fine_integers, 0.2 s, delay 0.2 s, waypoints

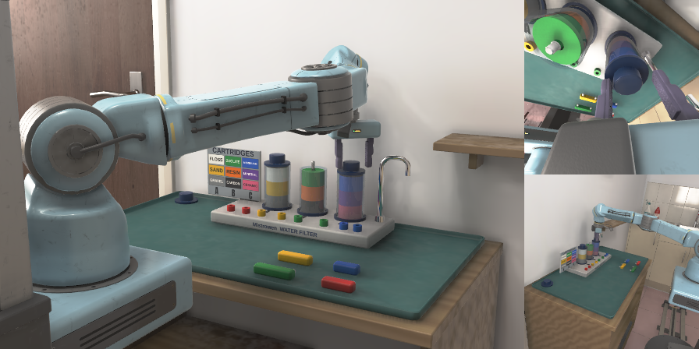R 731 -93 159, 2 0 -100, 63 -78 1, 52. Base. Camera -558 -664 445, 84 50 -22, 51 -86 0
73082,-9271,15862,29560,10418,233,5191,0,0,0

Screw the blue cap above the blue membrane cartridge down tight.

73622,-9389,15780,30302,8053,228,2845,-1,60,0
